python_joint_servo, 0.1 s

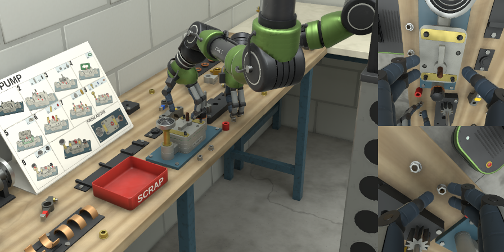R joints -12 -13 88 -36 -56 -110, 391 -204 834, -3 3 -100, -74 67 5, 20, tips 0 -19 145, 12 18 146, -12 18 146. L joints -36 -3 92 -27 -57 -136, 443 8 918, 0 0 -100, 100 -1 0, 61, tips 0 40 146, 12 -38 147, -12 -38 147. Torso joints 821. Base. Camera -284 1150 1578, 47 -75 -47, -86 -51 -3
right.servo_j([-0.215, -0.231, 1.531, -0.634, -0.982, -1.918])
right.gripper.move(0.020)
right.move_thumb(0.000, -0.019, 0.145)
right.move_index(0.012, 0.018, 0.146)
right.move_middle(-0.012, 0.018, 0.146)
left.servo_j([-0.631, -0.051, 1.601, -0.467, -1.001, -2.374])
left.gripper.move(0.061)
left.move_thumb(0.000, 0.040, 0.146)
left.move_index(0.012, -0.038, 0.147)
left.move_middle(-0.012, -0.038, 0.147)
torso.move(0.821)
base.move(0.000, 0.000, 0.000)

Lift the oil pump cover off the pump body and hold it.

right.move_thumb(0.000, -0.020, 0.145)
left.servo_j([-0.630, -0.043, 1.550, -0.479, -0.961, -2.351])
left.gripper.move(0.095)
left.move_thumb(0.000, 0.057, 0.145)
left.move_index(0.012, -0.056, 0.147)
left.move_middle(-0.012, -0.056, 0.146)
